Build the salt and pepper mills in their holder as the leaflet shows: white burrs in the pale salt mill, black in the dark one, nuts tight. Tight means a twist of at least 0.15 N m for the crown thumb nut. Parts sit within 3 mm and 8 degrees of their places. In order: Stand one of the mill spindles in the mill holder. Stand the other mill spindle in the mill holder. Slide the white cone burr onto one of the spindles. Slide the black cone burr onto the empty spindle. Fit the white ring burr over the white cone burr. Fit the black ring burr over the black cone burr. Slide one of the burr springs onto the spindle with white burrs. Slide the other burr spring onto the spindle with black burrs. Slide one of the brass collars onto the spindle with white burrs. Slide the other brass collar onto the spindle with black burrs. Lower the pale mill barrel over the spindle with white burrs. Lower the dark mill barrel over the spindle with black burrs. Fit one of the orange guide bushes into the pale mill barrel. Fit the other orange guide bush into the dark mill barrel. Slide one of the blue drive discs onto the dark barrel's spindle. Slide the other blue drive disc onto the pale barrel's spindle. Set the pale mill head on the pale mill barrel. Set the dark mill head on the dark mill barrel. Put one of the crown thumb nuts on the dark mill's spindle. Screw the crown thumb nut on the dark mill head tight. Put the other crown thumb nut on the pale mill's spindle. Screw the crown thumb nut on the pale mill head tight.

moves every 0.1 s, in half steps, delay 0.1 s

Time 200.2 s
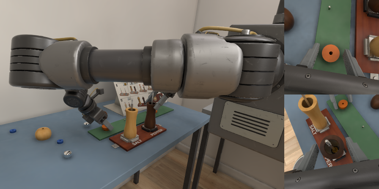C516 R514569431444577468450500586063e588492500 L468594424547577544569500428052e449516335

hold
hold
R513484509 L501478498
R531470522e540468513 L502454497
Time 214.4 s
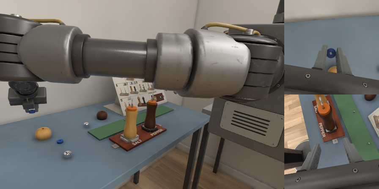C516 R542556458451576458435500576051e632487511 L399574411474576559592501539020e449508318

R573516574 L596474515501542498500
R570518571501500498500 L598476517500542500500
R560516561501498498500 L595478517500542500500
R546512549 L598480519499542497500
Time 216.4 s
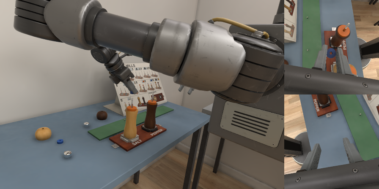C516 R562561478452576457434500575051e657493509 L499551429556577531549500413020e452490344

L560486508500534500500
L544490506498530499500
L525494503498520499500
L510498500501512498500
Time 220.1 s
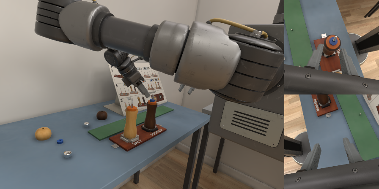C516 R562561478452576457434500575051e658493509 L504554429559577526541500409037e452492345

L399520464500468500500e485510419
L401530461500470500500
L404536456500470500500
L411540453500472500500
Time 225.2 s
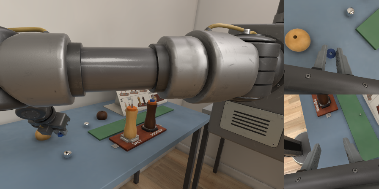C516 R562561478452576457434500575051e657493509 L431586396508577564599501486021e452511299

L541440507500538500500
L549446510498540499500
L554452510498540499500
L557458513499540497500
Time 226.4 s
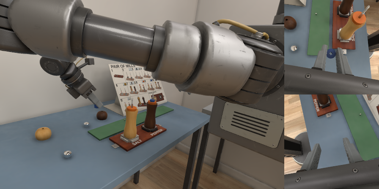C516 R562561478452576457434500575051e658493509 L467559404552577537558500418021e450495317

L564468513500538500500e504464551
L562470512500538500500
L560472512500540500500
L552476509499538497500
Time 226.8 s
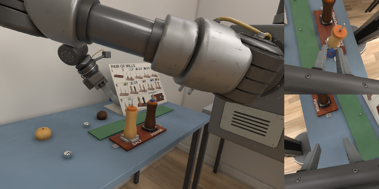C516 R562561478452576457434500575051e657493509 L480553406560577521533501406021e451488328

L545478509499536497500
L534484507500530500500
L524488504500524500500
L513494502500518500500
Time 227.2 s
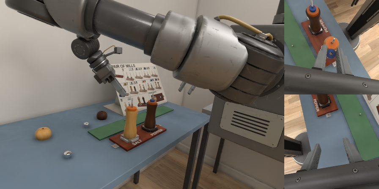C516 R562561478452576457434500575051e657493509 L487549408564577507512500401021e453483338

L504496501500512500500
L501500498500506500500
hold
hold
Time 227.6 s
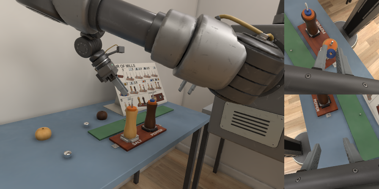C516 R562561478452576457434500575051e657493509 L488549408564577504506500400021e454481341

hold
L520500502500502500500
L541500504500504500500
L545504502
L533510501500502500500
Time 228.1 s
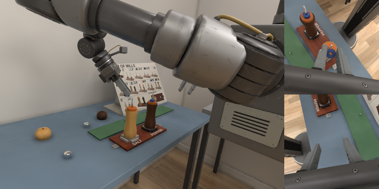C516 R562561478452576457434500575051e658493509 L493549408564577503504500400021e454482341

L517518500
L504526501
L500538500
L500544500
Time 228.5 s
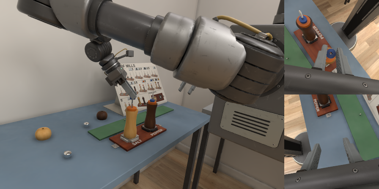C516 R562561478452576457434500575051e658493509 L496554408564577502503500400021e453486342

L500540500
L500526500
L500514500
hold
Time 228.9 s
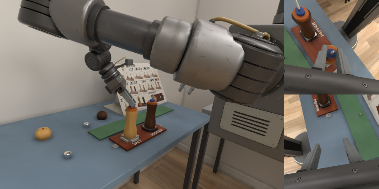C516 R562561478452576457434500575051e658493509 L496561408564577502503500400021e452489343

hold
L500500500500500500515
L500500500500500500514
hold
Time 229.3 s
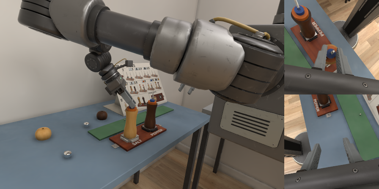C516 R562561478452576457434500575051e658493509 L496561408564577502503500400021e452489343

hold
hold
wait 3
L482484497500500500537
L461470497500498500500
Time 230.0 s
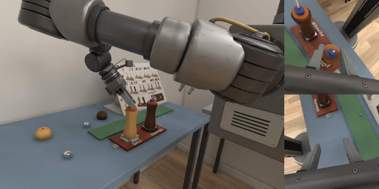C516 R562561478452576457434500575051e658493509 L496561408564577502503500400035e452489343

L435464496500488500500
L418474492500476500500
L403492486500468500500
L394514480500464500500
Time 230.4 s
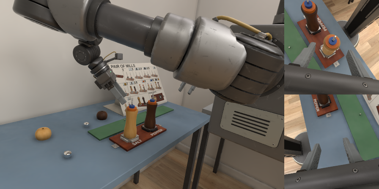C516 R562561478451576457434500575051e658493509 L482555407564577510515500401072e452486336

L393528479500464500500
L396538479500464500500
L398542478499466502500
L399544477499466502500
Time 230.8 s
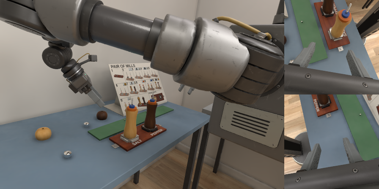C516 R562561478452576457434500575051e658493509 L460561403560576525539500408072e450491329

L398546476501466503500
L398548476502466501500
L398548476500466500500
L399550477499466502500
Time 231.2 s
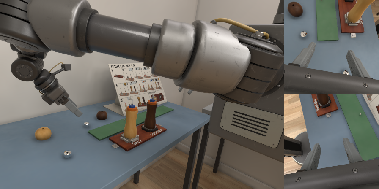C516 R562561478452576457434500575051e658493509 L439570398552576539560500420072e449497327

L400550479499464502500
L400552479499462502500
L407550480502462501500
L413548481502464501500
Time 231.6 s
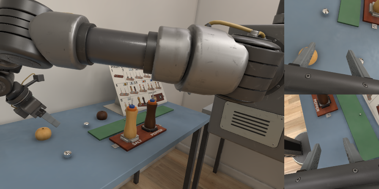C516 R562561478452576457434500575051e658493509 L418580393540577550578500438072e449506329

L430538486500468500500
L450528492499472502500
L472518498499480502500
L487508498501486503500
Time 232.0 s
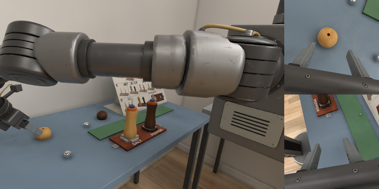C516 R562561478452576457434500575051e658493509 L405587390528577558590500456072e449513330

L494502498502494501500
L498500499500498500500
hold
hold
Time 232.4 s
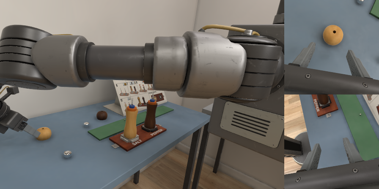C516 R562561478452576457434500575051e658493509 L404588390526577559592500460072e449513329

hold
hold
L507504515
L515508535
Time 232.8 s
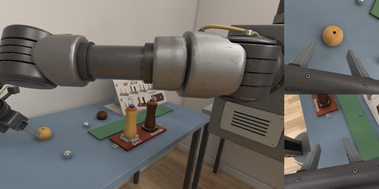C516 R562561478452576457434500575051e658493509 L404588390526577559592500460072e449514329

L524514550
L525518556
L519526542
L512532528
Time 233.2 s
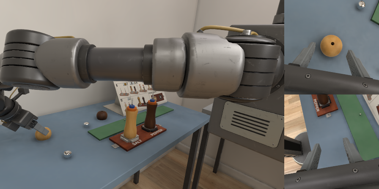C516 R562561478452576457434500575051e658493509 L409591401526577559591500460072e449516333

L505530511
L502522504
L500512500
hold
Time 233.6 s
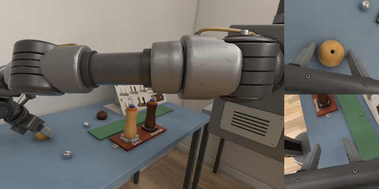C516 R562561478452576457434500575051e658493509 L410596403526577559592500460072e450520335

hold
hold
L500500500500500500477
hold
hold
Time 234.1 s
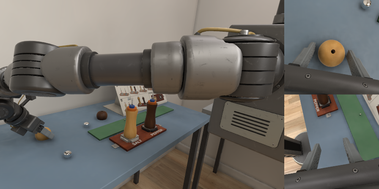C516 R562561478452576457434500575051e658493509 L410597403526577559592500460072e450520335

hold
hold
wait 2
L501500498500500500490
hold
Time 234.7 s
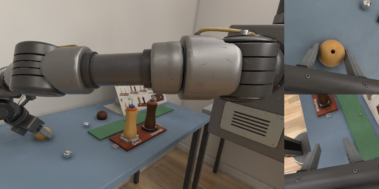C516 R562561478452576457434500575051e658493509 L410597403526577559591500460055e450520335

hold
hold
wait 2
L500476500
L504452501500504500500
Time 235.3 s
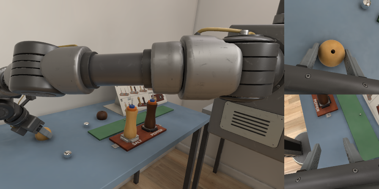C516 R562561478452576457434500575051e658493509 L410595403526577559592500460055e449519334

L522426496500512500500
L546418490500516500500
L568420493501508498500
L583430496501498498500
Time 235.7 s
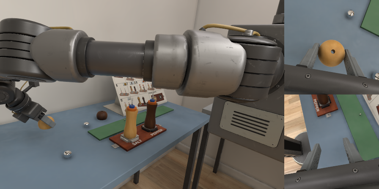C516 R562561478452576457434500575051e658493509 L418580402530577557588501453055e448508324

L592440498500494500500
L598444499
L603448503499502497500
L605450502499508497500
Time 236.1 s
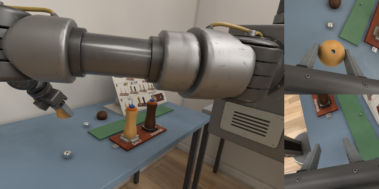C516 R562561478452576457434500575051e658493509 L437568402528577558590501456055e450506307

L604454501501512498500
L605454500501516498500
L604454497499520497500
L607456496498522499500
